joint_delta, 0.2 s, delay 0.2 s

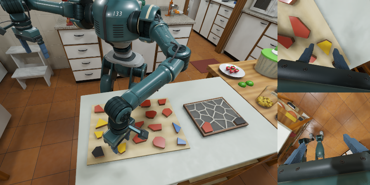R joints 109 63 -94 118 -76 97 -125, 385 -263 1082, 0 0 -100, 0 -100 0, 110. L joints 87 39 -97 64 -88 81 101, 579 299 925, 0 0 -100, 97 -25 0, 56. Torso joints 422. Base. Camera 792 432 1441, -68 -24 -69, -37 93 5

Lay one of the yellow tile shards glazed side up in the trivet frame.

L484497495496491483501497 B500500500
